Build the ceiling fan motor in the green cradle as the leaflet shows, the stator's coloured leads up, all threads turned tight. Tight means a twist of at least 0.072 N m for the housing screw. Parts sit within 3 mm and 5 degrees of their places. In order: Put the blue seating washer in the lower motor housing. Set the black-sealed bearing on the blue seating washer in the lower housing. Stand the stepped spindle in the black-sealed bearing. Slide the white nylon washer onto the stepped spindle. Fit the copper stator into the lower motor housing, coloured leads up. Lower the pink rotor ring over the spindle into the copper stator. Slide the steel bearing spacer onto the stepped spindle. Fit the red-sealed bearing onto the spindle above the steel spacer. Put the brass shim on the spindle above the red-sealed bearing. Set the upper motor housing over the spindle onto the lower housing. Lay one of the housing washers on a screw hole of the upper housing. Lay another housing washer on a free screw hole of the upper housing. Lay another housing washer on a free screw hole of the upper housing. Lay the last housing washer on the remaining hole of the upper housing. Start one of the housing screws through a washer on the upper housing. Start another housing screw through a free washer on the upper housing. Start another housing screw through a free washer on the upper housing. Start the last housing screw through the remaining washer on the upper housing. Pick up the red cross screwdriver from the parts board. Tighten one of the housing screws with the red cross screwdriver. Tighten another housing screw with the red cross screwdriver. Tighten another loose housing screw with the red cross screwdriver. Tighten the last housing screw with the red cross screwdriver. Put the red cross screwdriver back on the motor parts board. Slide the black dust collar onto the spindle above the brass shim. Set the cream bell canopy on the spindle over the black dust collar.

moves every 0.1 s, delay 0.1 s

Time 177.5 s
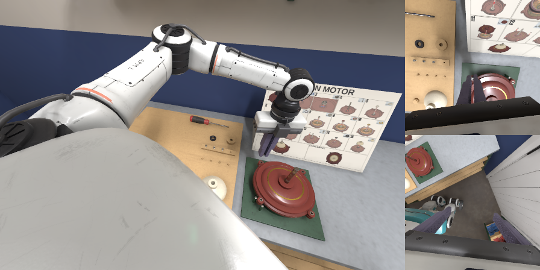C545 R599528191500600500565500424128e563486130 L554612333500600500600500496008e482530345 E549546

L499500501500500500500
hold
hold
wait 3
L500506493
L500511488e503500499
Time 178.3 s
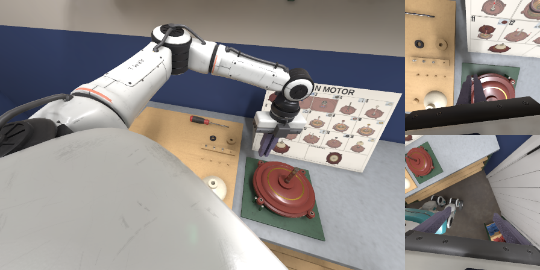C545 R599528191500600500565500424128e563486130 L554612333500600500600500496008e482530345 E549546

L500508491
L500503497
L500504500
L500506500
L500505500
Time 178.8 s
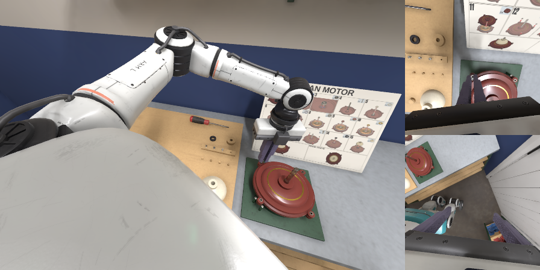C545 R599529191500600500565500424128e563487130 L554616330500600500600500496008e483531345 E549546

hold
hold
hold
L500503500
L500505499500503500500
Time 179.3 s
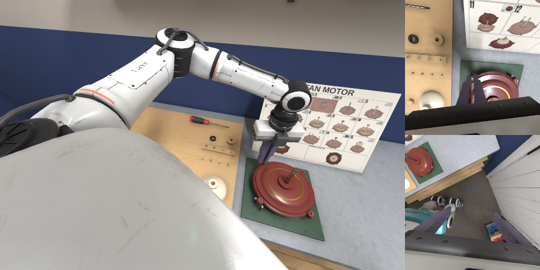C545 R599529191500600500565500424128e563487130 L554618330500600500600500496008e483531345 E549546

L500504499500523500500
L500502500500544500500
L500500500500552500500e500501500
L500500500500553500500
L500500500500553500500
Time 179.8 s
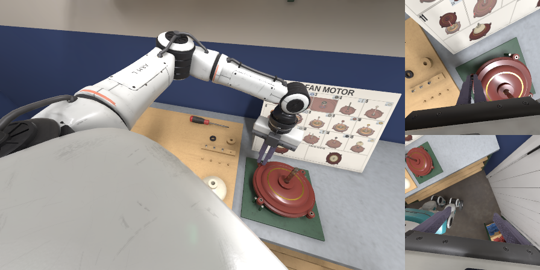C545 R599528191500600500565500424128e563486130 L554618329500600500570500428008e483533345 E549546

L500500500500554500500e500500500
L500500500500554500500
L500500500501553500500
L500500501501553500500e500501500
L500500501500554500500
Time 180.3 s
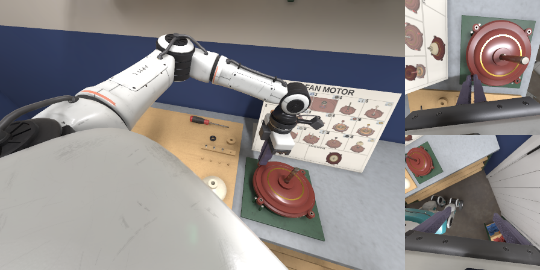C545 R599529191500600500565500424128e563486130 L554619329500600500474500403008e483534345 E549546

L500500501500554500500
L500500501500554500500e500501500
L500500501501554500500
L500500501501554500500e500500500
L500500501500554500500
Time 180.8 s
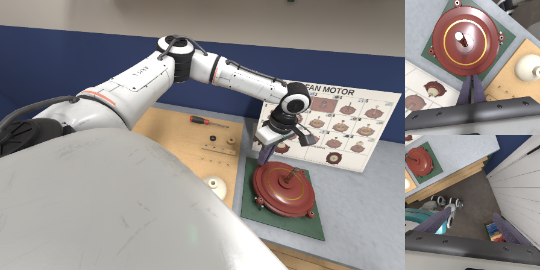C545 R599529191500600500565500424128e563486130 L554619329500600500404500474008e483535345 E549546

L500500502500553500500e500499500
L501500502500553500500
L501500502501550500500
L501500501501531499500
hold
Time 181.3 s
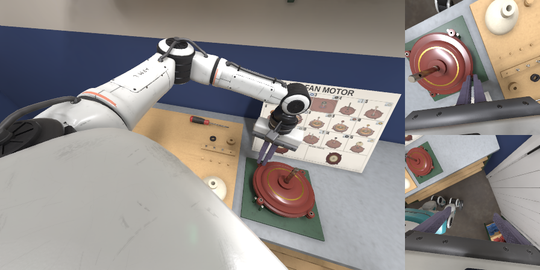C545 R599529191500600500565500424128e563487130 L554619329499600500418499558008e483536345 E549546

hold
L501500501500500500500
hold
hold
L501500501500500499510
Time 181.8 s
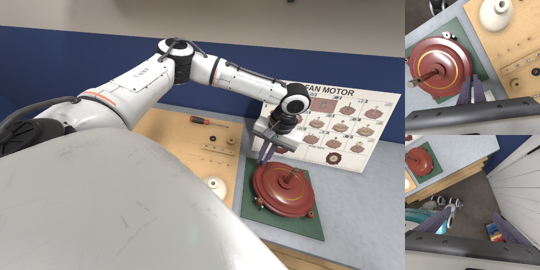C545 R599529191500600500565500424128e563487130 L554619329499600500419500559007e483536345 E549546

L501500501500500499509
hold
hold
L500499500500499500500
L498492501500496500500
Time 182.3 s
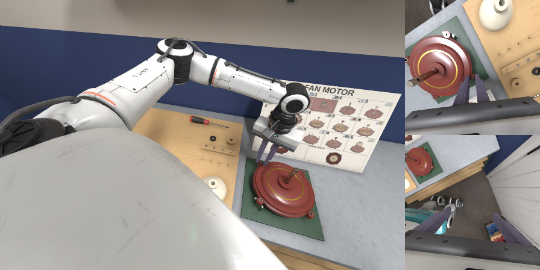C545 R599529191500600500565500424128e563487130 L554619330500600500419500559016e482536345 E549546

L495486503500493500500
L491489506500488500500e490492503
L488494507500484500500e489492503
L487496508500483500500
L487496508500482500500
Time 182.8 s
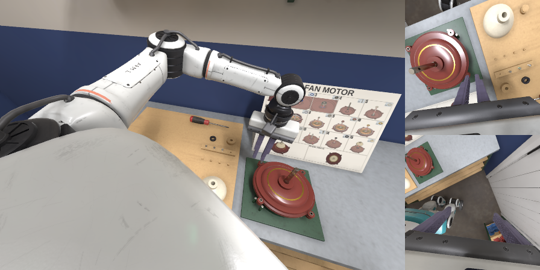C545 R599529191500600500565500424128e563487130 L549613333500600500408500538017e476532347 E549546

L486497508500482501500
L486498509500483501500
L487498508500483500500
L488499508500482500503
L488499508500482500500
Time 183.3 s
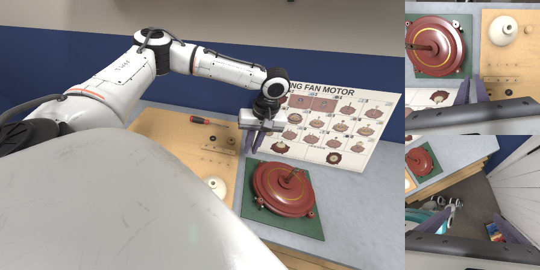C545 R599529191500600500565500424128e563486130 L541612337500600500400500504017e468532349 E549546

L487499508500483500500
L487500508500483500500
L487501508500483501500e488497501
L486502509500483501500e487498501
L486503509500483500500e485500501
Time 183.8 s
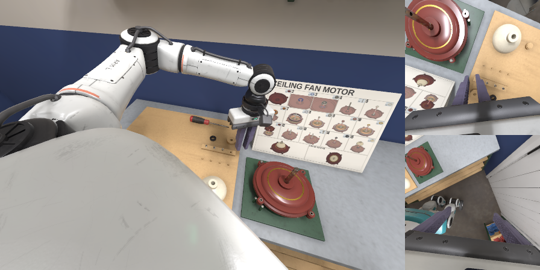C545 R599529191500600500565500424128e563487130 L534613342500600500404500471020e461532350 E549546

L486505509500483500500
L487505509500482500500
L488506507500482500500
L489506506500483500500
L490506506500483500500
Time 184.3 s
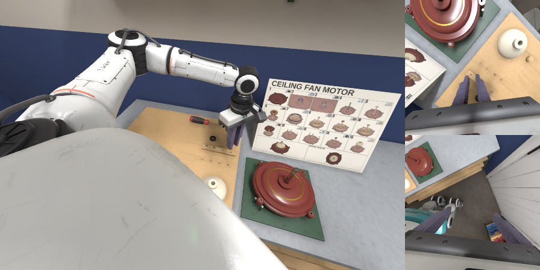C545 R599529191500600500565500424128e563487130 L527616346500600500420500440020e453533350 E549546

L490506506500483500500
L490507507500483501500
L490507506500483500500
L491507506500484500500e491499499
L492506505500487500500
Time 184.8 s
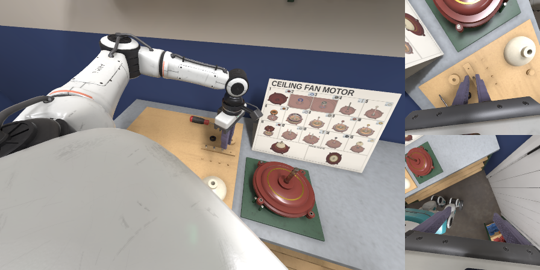C545 R599528191500600500565500424128e563486130 L522619350500600500443500418020e449534350 E549546

L496503503500493500500
L499501501500498500500
hold
hold
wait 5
L499508499
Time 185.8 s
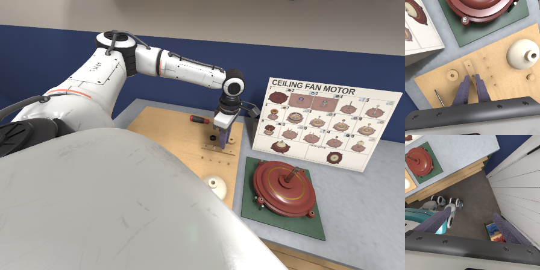C545 R599528191500600500565500424128e563486131 L520619351500600500449500414020e448533350 E549546

L499516498
L499515498
L500510499
L500505500
hold
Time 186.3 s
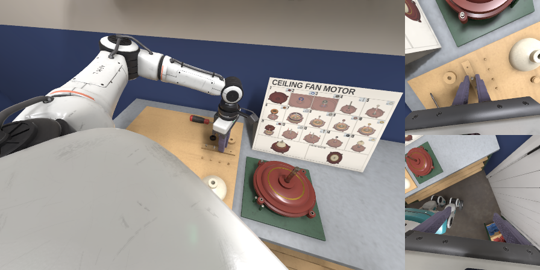C545 R599528191500600500565500424128e563486131 L520625350500600500449500414020e448536350 E549546

L500500500
L500500500500500500481
hold
hold
hold
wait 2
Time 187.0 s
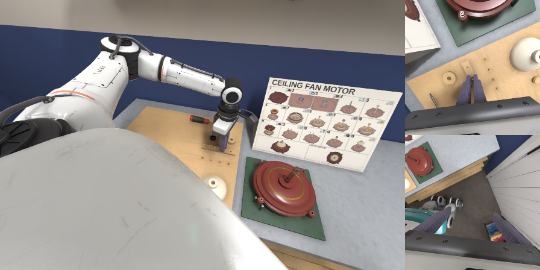C545 R599528191500600500565500424128e563486131 L520625350500600500449500414008e448536350 E549546

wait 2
L501490499
L501481498500499500500
L503481493500493500500
L505485488500487500500
L508486484500484500500
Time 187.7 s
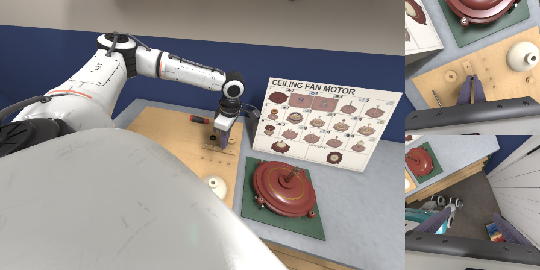C545 R599528191500600500565500424128e563486131 L521619348500600500455500411008e448534350 E549546

L509487483500483501500
L509488482499483500500e511491500
L509488482499482500500
L509490481500482500500
L509491481500483500500
